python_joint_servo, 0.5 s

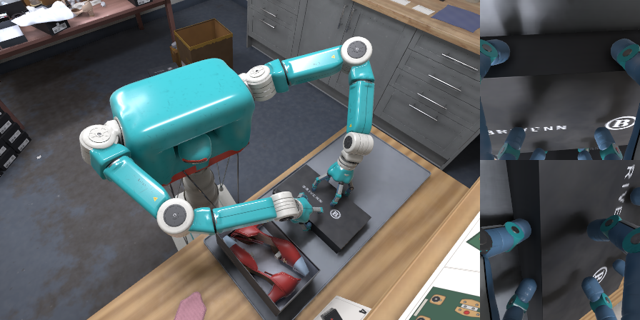R joints 84 0 -67 59 87 -55 13, 447 228 57, -1 61 -79, 56 66 50, 63, tips 0 -39 123, 38 0 123, 0 38 123, -40 0 123. L joints 102 89 -119 114 -65 42 81, 424 348 55, 12 -33 -94, 60 78 -20, 103, tips 0 59 123, 58 0 123, 0 -57 124, -56 0 123. Torso joints 371. Base. Camera 700 -188 925, -52 30 -80, 50 86 0
right.servo_j([1.464, -0.005, -1.176, 1.028, 1.517, -0.957, 0.221])
right.gripper.move(0.063)
right.move_thumb(0.000, -0.039, 0.123)
right.move_index(0.038, 0.000, 0.123)
right.move_middle(0.000, 0.038, 0.123)
right.move_ring(-0.040, 0.000, 0.123)
left.servo_j([1.780, 1.545, -2.078, 1.984, -1.132, 0.739, 1.410])
left.gripper.move(0.103)
left.move_thumb(0.000, 0.059, 0.123)
left.move_index(0.058, 0.000, 0.123)
left.move_middle(0.000, -0.057, 0.124)
left.move_ring(-0.056, 0.000, 0.123)
torso.move(0.371)
base.move(0.000, 0.000, 0.000)

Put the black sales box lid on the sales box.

right.servo_j([1.487, 0.003, -1.157, 1.048, 1.523, -0.971, 0.237])
right.gripper.move(0.039)
right.move_thumb(0.000, -0.032, 0.122)
right.move_index(0.028, 0.000, 0.121)
right.move_middle(0.000, 0.028, 0.121)
right.move_ring(-0.030, 0.000, 0.121)
left.servo_j([1.808, 1.566, -2.059, 1.997, -1.114, 0.773, 1.415])
left.gripper.move(0.087)
left.move_thumb(0.000, 0.054, 0.123)
left.move_index(0.055, 0.000, 0.124)
left.move_middle(0.000, -0.057, 0.123)
left.move_ring(-0.057, 0.000, 0.123)
